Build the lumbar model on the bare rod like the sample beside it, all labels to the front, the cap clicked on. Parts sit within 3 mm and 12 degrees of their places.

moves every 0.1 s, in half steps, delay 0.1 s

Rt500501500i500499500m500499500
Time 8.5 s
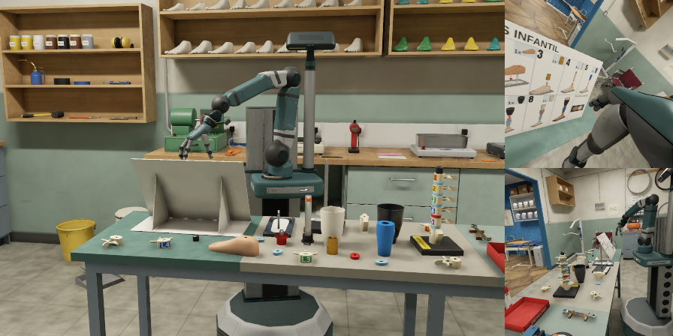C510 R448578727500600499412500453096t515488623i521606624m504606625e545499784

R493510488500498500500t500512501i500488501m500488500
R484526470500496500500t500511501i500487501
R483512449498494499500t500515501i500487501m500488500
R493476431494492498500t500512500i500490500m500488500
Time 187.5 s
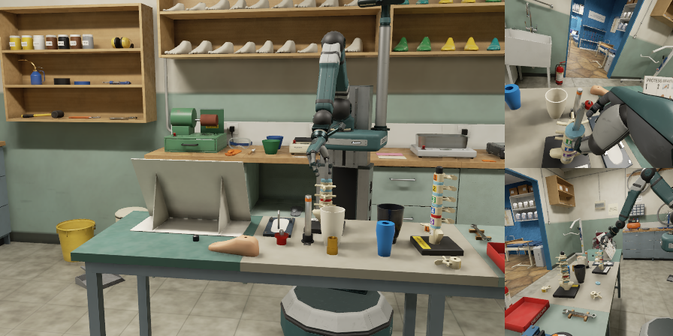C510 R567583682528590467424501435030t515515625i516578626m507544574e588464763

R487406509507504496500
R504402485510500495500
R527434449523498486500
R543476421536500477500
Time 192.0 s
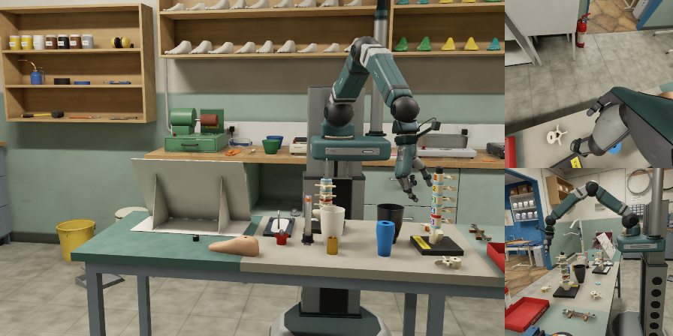C510 R625581584558581508429554455037t515511625i515582626m507544574e601478670

R548598530500490500500
R549600533500490500500
R549598531500490500500
R548594528500490500500
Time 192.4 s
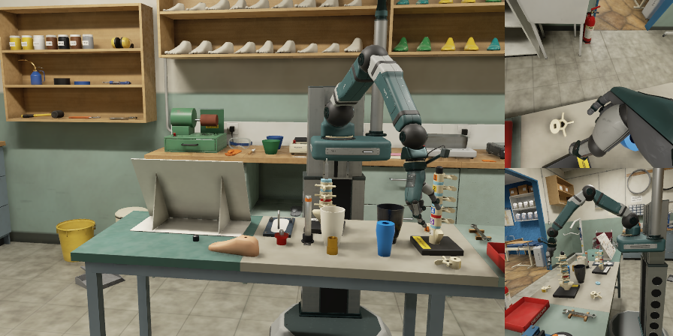C510 R637605591557581513433555449041t515508625i515584626m507544574e609489664

R539578524498492499500
R528560518498494499500
R514532510
hold
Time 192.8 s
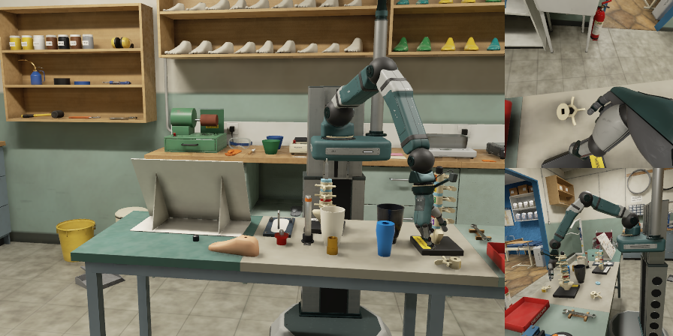C510 R644621596556581516436555445041t515508625i515584626m507544574e614496661

R500498500500500500500
hold
R500500500
hold
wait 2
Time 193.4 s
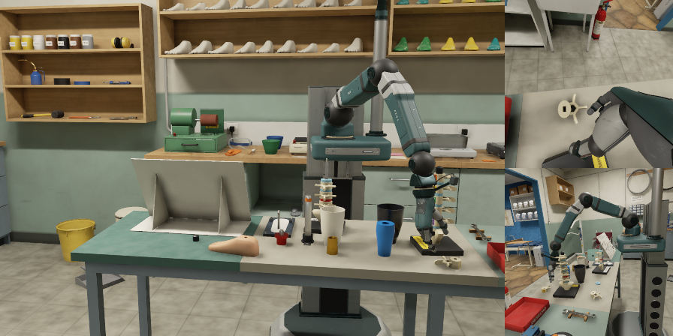C510 R644621596556581516436555445041t516508625i515584626m507544574e614496661

R513510512500496500500
R524522524500494500500
R518534516500496500500
R503540497
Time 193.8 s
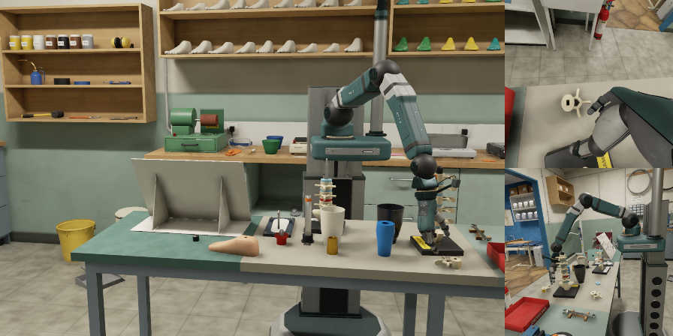C510 R648624599555581518438554444041t516508625i515584626m507544574e616497661

R489528474500504500500
R483510458500506500500
R490500449500504500500
R499498446500504500500
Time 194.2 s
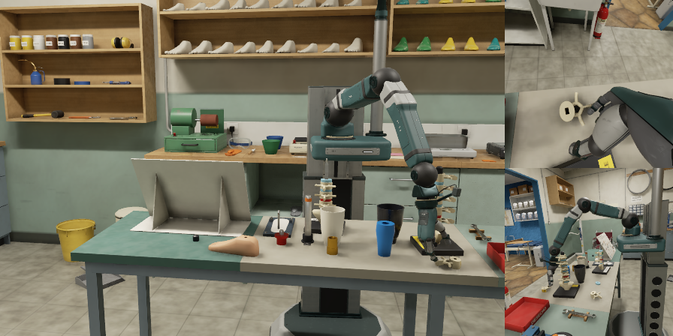C510 R646629593556581517437555445041t515508625i515584626m507544574e615504658

R510500445
R521500448500500500500
R533500457498496499500
R541500464498494499500
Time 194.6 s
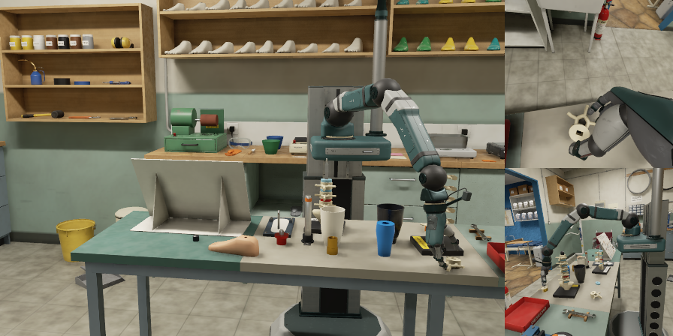C510 R650629580556581517437555445041t516508625i515584626m507544574e616515655

R549498474500494500500
R554500486500492500500
R552500498498492499500
R545500509498494499500
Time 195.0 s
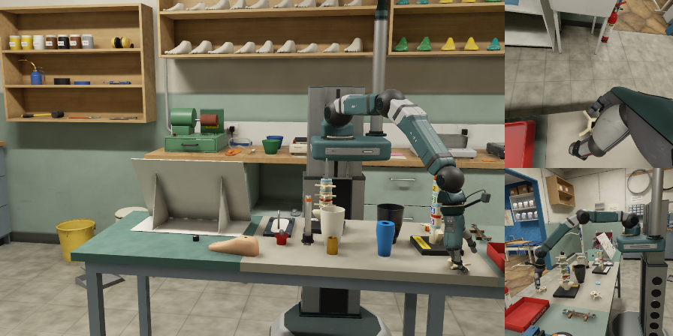C510 R661629577555581520440555442041t516508625i515584626m507544574e621523655

R534498512500494500500
R522500510500496500500
R512500508
R503496503
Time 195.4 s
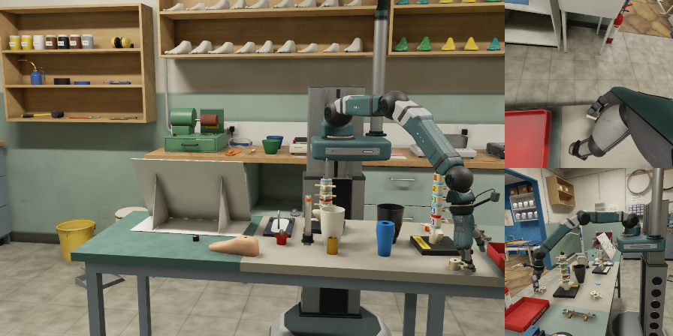C510 R666629579554581521442555440041t516508625i515584626m507544574e624523656

R497484497
R492472491498498499500
R477462485489486501500
R462462479479472502500
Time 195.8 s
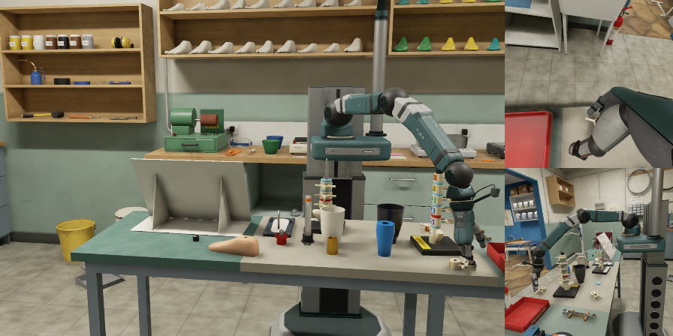C510 R664624577553582521444552435041t516508625i515584626m507544574e622518656

R441476479465470500500
R426498489451476498500
R432514526443484494500
R446522564444492492500
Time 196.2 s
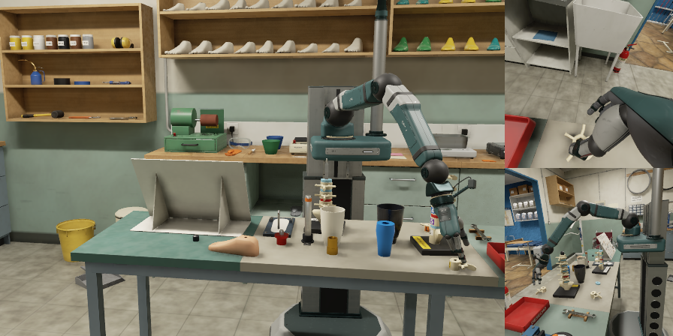C510 R652622574551586506458531415041t516508625i516584626m507544574e616508657

R463522573455496491500
R479518560467498493500
R491512533483498495500
hold
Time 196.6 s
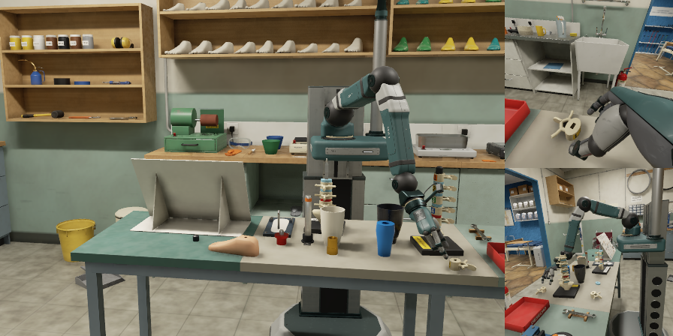C510 R645626587556581482462506408041t515508625i516584626m507544574e614502658

hold
R502500501
hold
hold
R500500500500500500500
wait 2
R516502486501496502500t500504500i500497500
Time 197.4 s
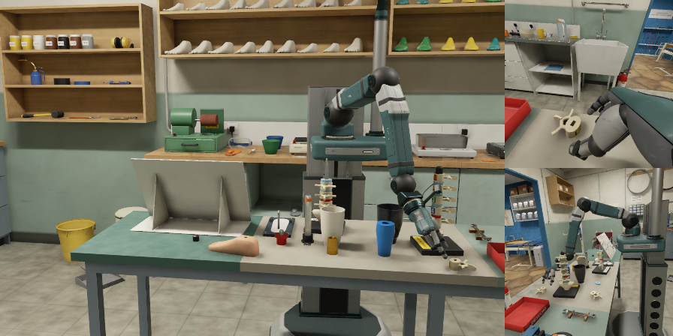C510 R645626587556581481462505408041t516508625i516584626m507544574e614503658

R531506471503492505500
R529518473503494505500
R520528483501496502500i500497500
R509532490t500508499i500491499m500500498
